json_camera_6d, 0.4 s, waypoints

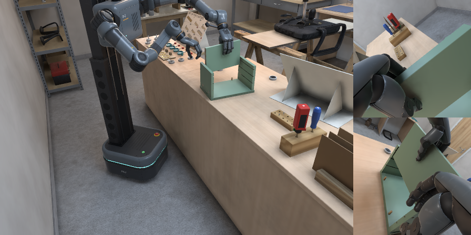R 114 -392 1741, 19 85 49, 92 3 -40, 30, tips 17 24 123, 26 70 124, 6 70 124, -15 71 121. L 291 -405 1687, 2 87 49, -35 -46 82, 9, tips 18 -34 123, 25 -60 124, 6 -59 124, -13 -57 120. Base. Camera 814, -6 -84 -54
{"right": {"position": [0.114, -0.392, 1.741], "rotation": [0.352, -0.529, 0.772, 0.916, 0.026, -0.400], "gripper": 0.030, "thumb": [0.017, 0.024, 0.123], "index": [0.026, 0.070, 0.124], "middle": [0.006, 0.070, 0.124], "ring": [-0.015, 0.071, 0.121]}, "left": {"position": [0.291, -0.405, 1.687], "rotation": [-0.938, 0.189, -0.290, -0.345, -0.457, 0.820], "gripper": 0.009, "thumb": [0.018, -0.034, 0.123], "index": [0.025, -0.060, 0.124], "middle": [0.006, -0.059, 0.124], "ring": [-0.013, -0.057, 0.120]}, "base": [0.000, 0.000, 0.000]}

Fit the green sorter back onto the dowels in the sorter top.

{"right": {"position": [0.113, -0.392, 1.740], "rotation": [0.352, -0.529, 0.772, 0.916, 0.025, -0.401], "gripper": 0.030, "thumb": [0.017, 0.024, 0.123], "index": [0.025, 0.070, 0.124], "middle": [0.006, 0.071, 0.124], "ring": [-0.015, 0.071, 0.121]}, "left": {"position": [0.287, -0.392, 1.715], "rotation": [-0.977, 0.114, -0.178, -0.212, -0.488, 0.847], "gripper": 0.000, "thumb": [0.023, -0.077, 0.099], "index": [0.023, -0.031, 0.109], "middle": [0.006, -0.045, 0.117], "ring": [-0.013, -0.051, 0.118]}, "base": [0.000, 0.000, 0.000]}
